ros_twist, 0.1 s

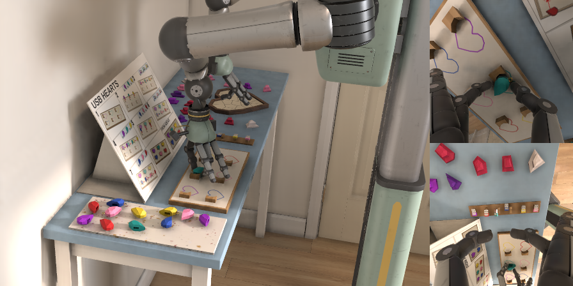R 431 -275 933, 0 0 -100, -100 0 0, 27, tips 0 -23 128, 23 101 131, 0 22 130, -23 101 131. L 412 3 835, -7 8 -99, 74 -67 -10, 32, tips 0 26 145, 23 -99 133, 0 -24 146, -23 -99 133. Base. Camera 77 1500 1669, 17 -88 -44, -97 -22 5

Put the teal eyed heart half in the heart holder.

right_twist: {linear: {x: 0.000, y: 0.000, z: 0.000}, angular: {x: 0.00, y: 0.00, z: 0.00}}
right_gripper: {position: 0.027}
right_thumb: {thumb_x: 0.000, thumb_y: 0.000, thumb_z: 0.000}
right_index: {index_x: 0.000, index_y: 0.000, index_z: 0.000}
right_middle: {middle_x: 0.000, middle_y: 0.000, middle_z: 0.000}
right_ring: {ring_x: 0.000, ring_y: 0.000, ring_z: 0.000}
left_twist: {linear: {x: -0.011, y: -0.008, z: -0.002}, angular: {x: 0.00, y: 0.00, z: -0.26}}
left_gripper: {position: 0.032}
left_thumb: {thumb_x: 0.000, thumb_y: 0.000, thumb_z: 0.000}
left_index: {index_x: 0.000, index_y: -0.021, index_z: -0.013}
left_middle: {middle_x: 0.000, middle_y: 0.000, middle_z: 0.000}
left_ring: {ring_x: 0.000, ring_y: -0.021, ring_z: -0.013}
cmd_vel: {linear: {x: 0.000, y: 0.000}, angular: {z: 0.00}}
